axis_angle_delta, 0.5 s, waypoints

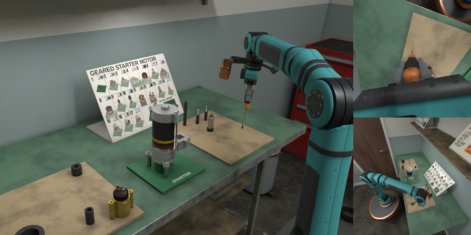R 487 -443 164, 1 0 -100, -33 94 0, 32. Base. Camera 8 739 654, 52 -73 -44, -80 -59 4

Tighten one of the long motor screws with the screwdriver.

position: 0.8 0.3 -0.5; gripper: 3.0
base: 0.0 -0.1 0.0
